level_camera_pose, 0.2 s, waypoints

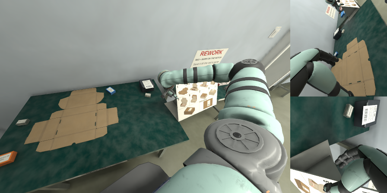R 212 452 452, 73 67 -14, -30 50 81, 45, tips 12 10 104, 18 68 106, 4 68 105. L -545 338 41, -6 97 25, -68 14 -72, 81, tips 13 10 103, 18 -89 104, 3 -89 105. Base. Head -31 41. Camera 1409, 3 71 70, 100 -5 0
R553613363573567486470550581045t500500500i500500500m500500500 L364584260494597525432514428081t500500500i500500500m500500500 B500500500 E500500

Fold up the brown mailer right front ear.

R550611363573567486470550581046m500499500 E501500
